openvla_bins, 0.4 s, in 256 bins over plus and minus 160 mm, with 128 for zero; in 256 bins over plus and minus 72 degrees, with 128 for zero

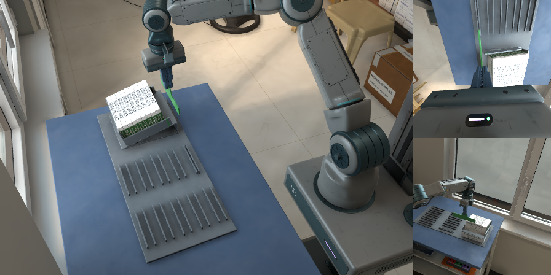R -112 -156 1214, 6 68 73, -92 32 -22, 2. Base. Camera 976, 0 -70 -71

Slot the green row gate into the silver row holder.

96 106 174 128 129 127 0 128 128 128
